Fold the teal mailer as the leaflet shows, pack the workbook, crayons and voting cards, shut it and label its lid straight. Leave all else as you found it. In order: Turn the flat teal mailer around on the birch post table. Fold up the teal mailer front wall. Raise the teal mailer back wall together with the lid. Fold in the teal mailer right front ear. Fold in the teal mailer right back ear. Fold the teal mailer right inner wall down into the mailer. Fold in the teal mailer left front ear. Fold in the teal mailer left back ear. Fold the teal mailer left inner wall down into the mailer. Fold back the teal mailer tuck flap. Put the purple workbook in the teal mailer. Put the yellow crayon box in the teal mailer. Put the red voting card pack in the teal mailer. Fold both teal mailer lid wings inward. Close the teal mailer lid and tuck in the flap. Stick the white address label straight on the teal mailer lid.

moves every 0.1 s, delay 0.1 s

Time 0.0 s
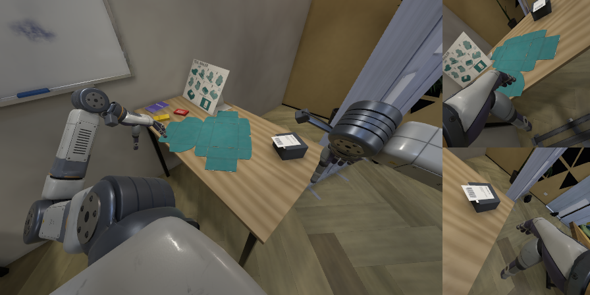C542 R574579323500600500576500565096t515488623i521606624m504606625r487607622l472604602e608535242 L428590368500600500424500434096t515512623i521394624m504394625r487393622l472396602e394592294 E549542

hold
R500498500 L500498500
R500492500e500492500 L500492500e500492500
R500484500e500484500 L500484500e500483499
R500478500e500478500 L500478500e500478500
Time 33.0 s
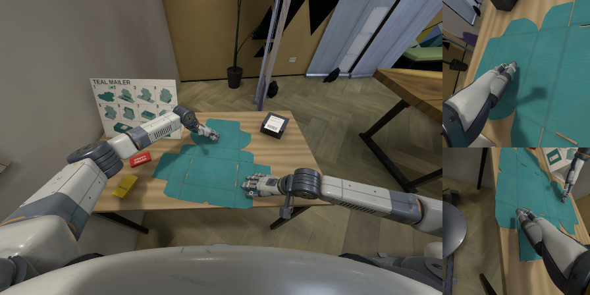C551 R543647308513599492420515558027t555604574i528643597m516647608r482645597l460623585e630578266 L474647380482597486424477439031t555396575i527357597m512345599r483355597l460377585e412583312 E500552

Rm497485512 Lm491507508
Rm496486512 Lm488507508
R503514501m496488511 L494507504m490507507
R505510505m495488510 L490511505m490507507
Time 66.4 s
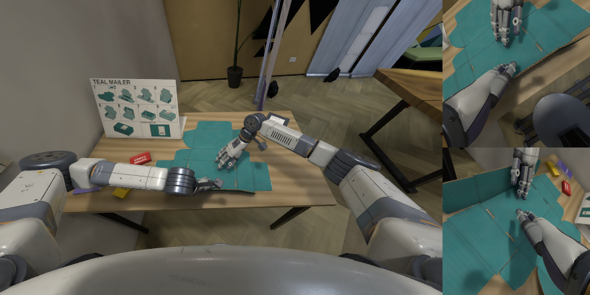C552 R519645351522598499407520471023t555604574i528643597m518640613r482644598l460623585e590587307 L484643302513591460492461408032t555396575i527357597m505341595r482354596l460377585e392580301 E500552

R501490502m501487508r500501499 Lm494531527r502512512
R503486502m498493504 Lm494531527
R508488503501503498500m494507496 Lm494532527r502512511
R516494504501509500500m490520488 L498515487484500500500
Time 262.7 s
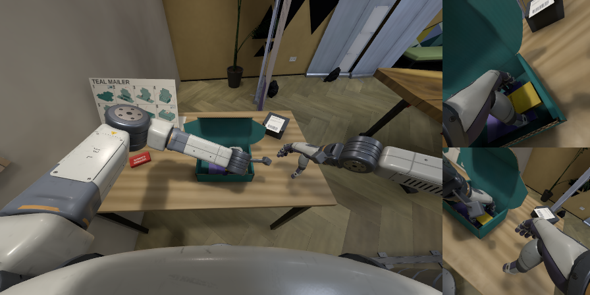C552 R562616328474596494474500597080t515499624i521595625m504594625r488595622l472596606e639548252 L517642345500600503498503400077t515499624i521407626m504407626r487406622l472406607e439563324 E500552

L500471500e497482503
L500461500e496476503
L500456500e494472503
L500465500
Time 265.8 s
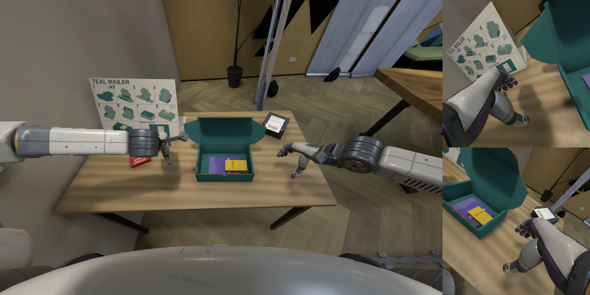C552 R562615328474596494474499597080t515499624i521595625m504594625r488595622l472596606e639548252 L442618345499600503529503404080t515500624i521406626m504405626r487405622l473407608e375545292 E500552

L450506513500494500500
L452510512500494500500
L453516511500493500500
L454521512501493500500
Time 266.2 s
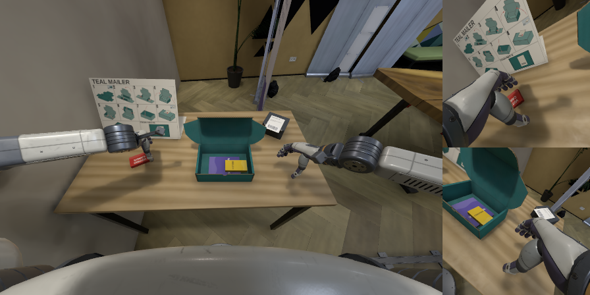C552 R562615328474596494474499597080t515499624i521595625m504594625r488595622l472596606e639548252 L421621350500600502537502407080t515500624i521406626m504405626r487405622l473407608e367545279 E500552

L459524511501494501500
L467522508500495501500e499503498
L477518505500496500500
L489509503
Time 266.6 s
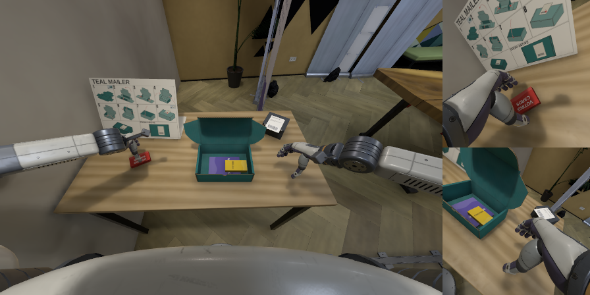C552 R562615328475596494474500597080t515499624i521595625m504594625r488595622l472596606e640548252 L403631354499600502545502411080t515500624i521406626m504405626r487405622l473407608e365548275 E500552

hold
hold
hold
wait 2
L500505501
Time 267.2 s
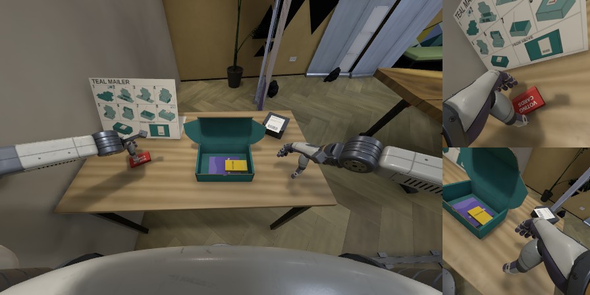C552 R562615328474596494474500597080t515499624i521595625m504594625r488595622l472596606e639548252 L401633355499600503547503412080t515500624i521406626m504405626r487405622l473407608e364548274 E500552

L499511502
L498516502
L498519502500499500500
L499520502
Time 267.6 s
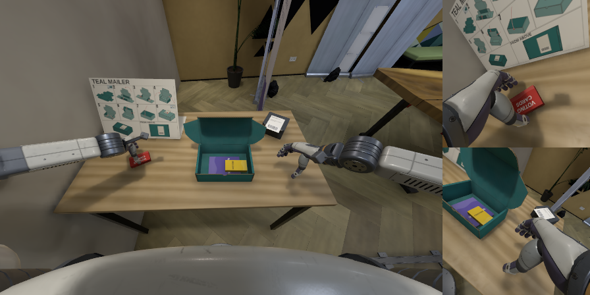C552 R562615328474596494474500597080t515499624i521595625m504594625r488595622l472596606e639548252 L400637356499600502547503412080t515500624i521406626m504405626r487405622l473407608e365550276 E500552

L500520501
L500517500
L500512500
hold
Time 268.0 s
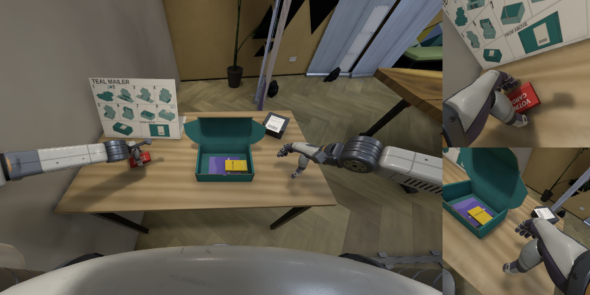C552 R562615328475596494474500597080t515499624i521595625m504594625r488595622l472596606e639548252 L400646356499600502547503412080t515500624i521406626m504405626r487405622l473407608e367553279 E500552

L500502499
hold
hold
Lt500494500i500504500m500505500r500505500l499506501
hold
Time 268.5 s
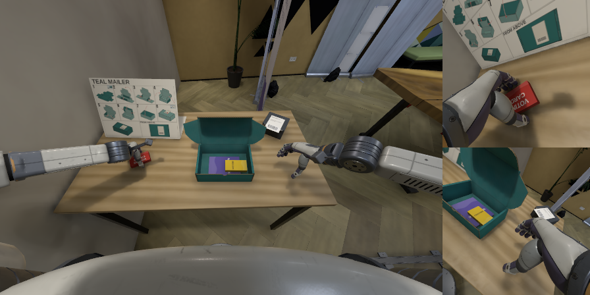C552 R562615328474596494474499597080t515499624i521595625m504594625r488595622l472596606e639548252 L400646357499600502547502412080t515500624i521406626m504406626r487405622l473407608e367553280 E500552

Li500504500m500505500r500505500l499505501
Lt500493501i500504500m500505500r500505500l500500499
Li500504500m500505500r500505500l500498499
Li500504500m500505500r500505500l499497498
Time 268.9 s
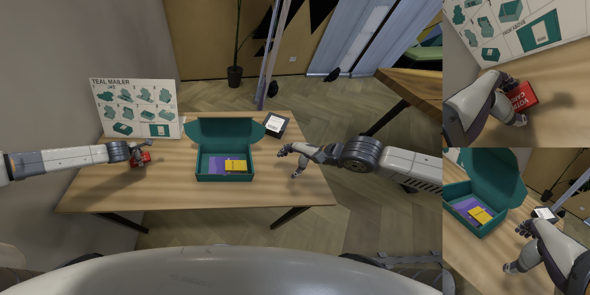C552 R562615328474596494474499597080t515499624i521595625m504594625r488595622l472596606e639548252 L400646356500600502547502412070t514498624i521413626m504413626r487413622l474418611e367553280 E500552

Li500504500m500505500r500505500l499497498
Lt501496500i500504500m500505500r500505500l499496498
Li500505500m500505500r500505500l499492498
Lt500501500i500505500m500505500r500505500
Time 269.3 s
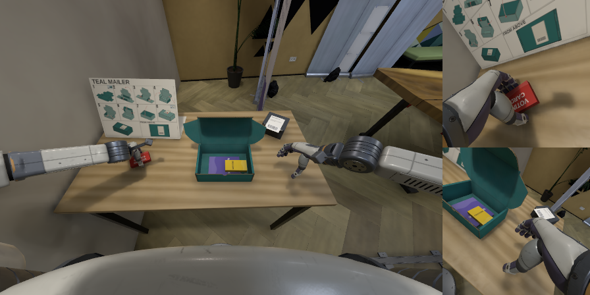C552 R562615328474596494474499597080t515499624i521595625m504594625r488595622l472596606e639548252 L400646356500600502547502412064t515497624i521417626m504419626r487419622l473417611e367553280 E500552

Li500505500m500506500r500505500
Li500505500m500506500r500505500
Li500505500m500506500r500505500
Li500505500m500506500r500505500
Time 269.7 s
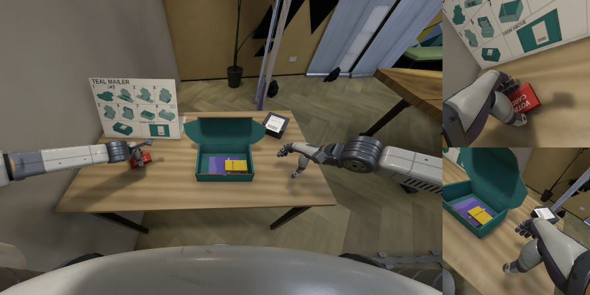C552 R562615328474596494474499597080t515499624i521595625m504594625r488595622l472596606e639548252 L400646357499600502547502412059t515498624i521423626m504425626r487425622l472410609e367553280 E500552

Li500506500m500503500r500505500
Li500506500m500500499r500505500
Lt500499500i500501500m500502499r500501500
Lt500494500i500502499m500503499r500501500
Lt501488501i500503499m500504500r500501499
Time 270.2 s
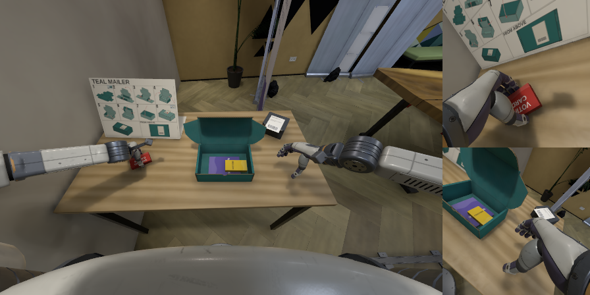C552 R562615328474596494474499597080t515499624i521595625m504594625r488595622l472596606e639548252 L400646357499600502547503412055t515499624i521428625m504429625r487429622l472410609e367553280 E500552

Lt501486501i499505499r500502499
Lm500503499
Li500506499m500504499r500501500
Lt500487500
hold
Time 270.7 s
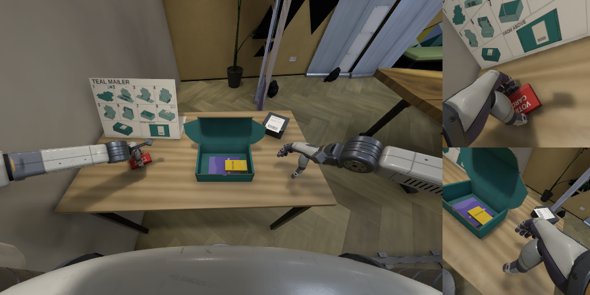C552 R562615328474596494474499597080t515499624i521595625m504594625r488595622l472596606e639548252 L400646357499600502547502412054t515498625i521429625m504429625r487430622l472410609e367553280 E500552

hold
L499497500
L499490500
L500479500e497490495
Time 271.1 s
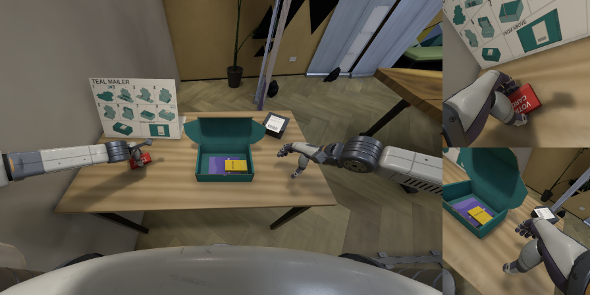C552 R562615328474596494474500597080t515499624i521595625m504594625r488595622l472596606e639548252 L400645356499600502547502412054t515498624i521429625m504429626r487429622l472410609e367553279 E500552

L501470500
L501459500
L504455498500501500500
L519463494500503500500
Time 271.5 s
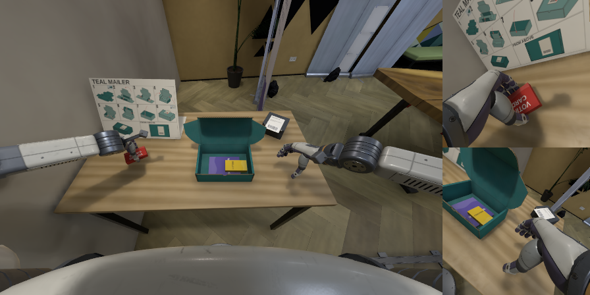C552 R562616328474596494474500597080t515499624i521595625m504594625r488595622l472596606e639548252 L401629356499600503547503412054t515498624i521429625m504429626r487429622l472410609e364548273 E500552

L535475490500506500500
L545488488499507500500e506495514
Re500501500 L549495487499508500500e509496521
L550499486500508500500e513498525
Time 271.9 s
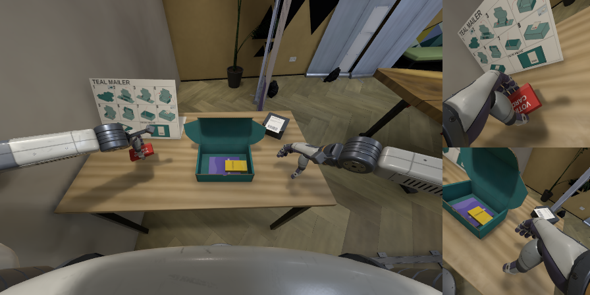C552 R562616328474596494474500597080t515499624i521595625m504594625r488595622l472596606e639548252 L415623352499600503540503408054t515498624i521429625m504429626r487429622l472410609e365547276 E500552

L549500485500508500500e514501526
L550499486500508500500e517501529
L549499486500508500500e519501530
L550500486500509500500e523502532
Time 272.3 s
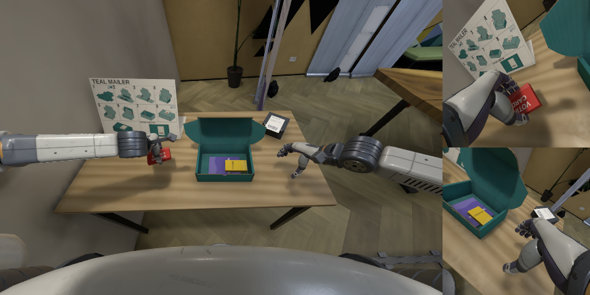C552 R562615328475596494474500597080t515499624i521595625m504594625r488595622l472596606e640548252 L439622345499600503527503404054t515498624i521429625m504429626r487429622l472410609e373546290 E500552

L551499489499509499500e526502533
L551499493499508499500e531502535
L551500498500508500500e536503535
L551501503500508500500e538505533
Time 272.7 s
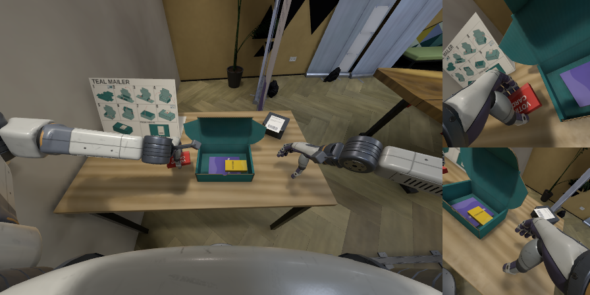C552 R562615328475597494474500597080t515499624i521595625m504594625r488595622l472596606e639548252 L461621341500600503515503401054t515498624i521429625m504429626r487429622l472410609e386547305 E500552

L551501506500508500500e541503531
L550501507500508500500e541503527
L549500507500508499500e540502523
L540500506500507499500e532503516
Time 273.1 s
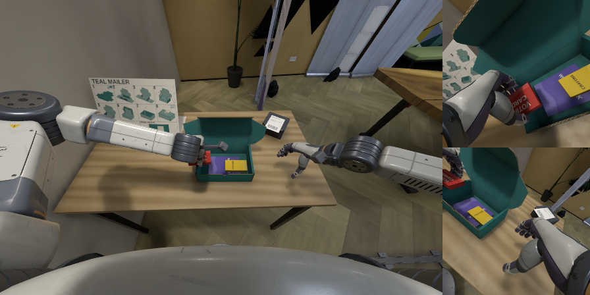C552 R562615328475596494474500597080t515499624i521595625m504594625r488595622l472596606e639548252 L480622344500600503504503400054t515498624i521429625m504429626r487429622l472410609e400548314 E500552

L529500504500505500500
L515500502t499487500m501505498
hold
hold
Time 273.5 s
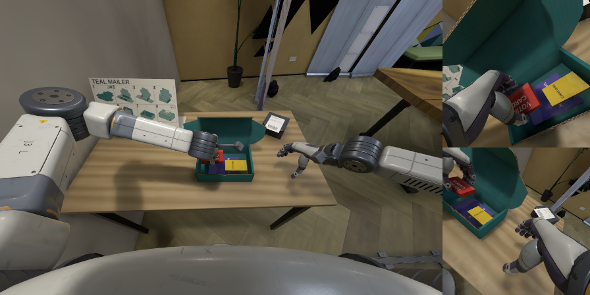C552 R562615328474596494474500597080t515499624i521595625m504594625r488595622l472596606e639548252 L491622345500600502499502400054t515498624i521429625m504429625r487429622l472410609e411549320 E500552

hold
hold
hold
L500508500
L499516500
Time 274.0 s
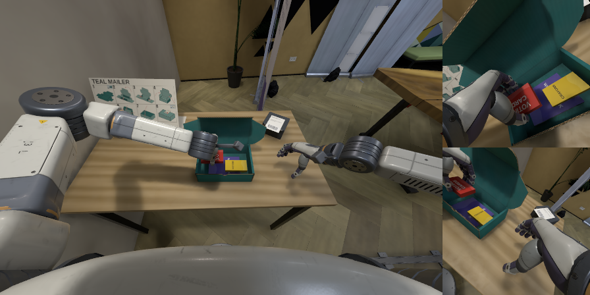C552 R562615328474596494474500597080t515499624i521595625m504594625r488595622l472596606e639548252 L491622345500600503499503400054t515498624i521429625m505429625r487429622l472410609e411549320 E500552

L499524500500499500500
L500528500e506515501
L501531500
L500529500
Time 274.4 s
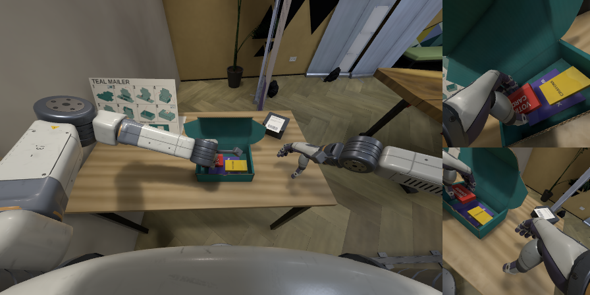C552 R562615328475596494474500597080t515499624i521595625m504594625r488595622l472596606e639548252 L491632345500600502499502400054t515498624i521429625m505429625r487429622l472410609e412555320 E500552

L499522500
L500513500
L500507500
L500505499
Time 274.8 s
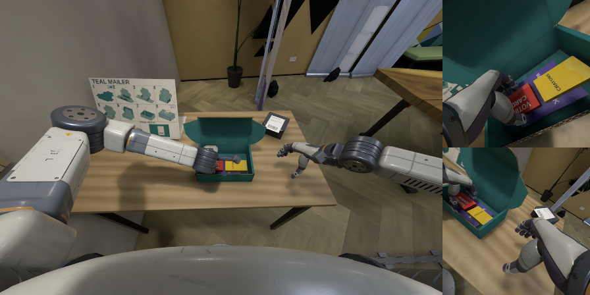C552 R562615328475596494474500597080t515499624i521595625m504594625r488595622l472596606e639548252 L491641345500600503499503400054t515498624i521429625m505429625r487429622l472410609e414561319 E500552

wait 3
Lt500490500i499504499m500504499
Lt500497500i500501500m500501500r500501500
Lt500501500i500499500m500499500r500499500l500499500
Lt500503500i500497500m500497500r500496500l500497499
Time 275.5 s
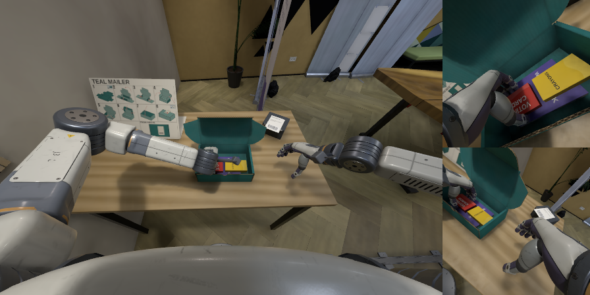C552 R562615328474596494474500597080t515499624i521595625m504594625r488595622l472596606e639548252 L491642345500600503499503400055t515499624i521428625m504429625r487429622l472410609e413562319 E500552

Lt500505500i500495500m500495500r500494500l500495498
Lt500512499i500478500m500482501r500480501l500490495
Lt500507500m500483500l500494497
Lt501500500m500484499r500486499l500498499
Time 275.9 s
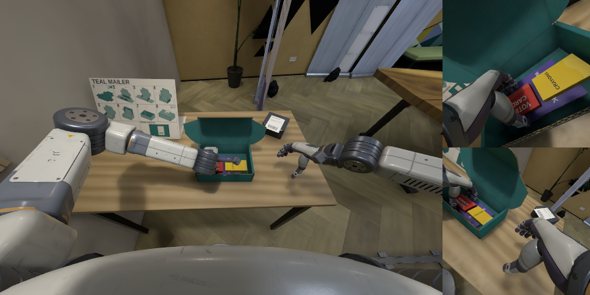C552 R562615328474596494474500597080t515499624i521595625m504594625r488595622l472596606e639548252 L491642345500600503499503400078t514508624i521414626m504417626r487415623l473404607e413562319 E500552

Lt501492501r500493499
Lt500492501l499500500
Lt500496500
L500495500
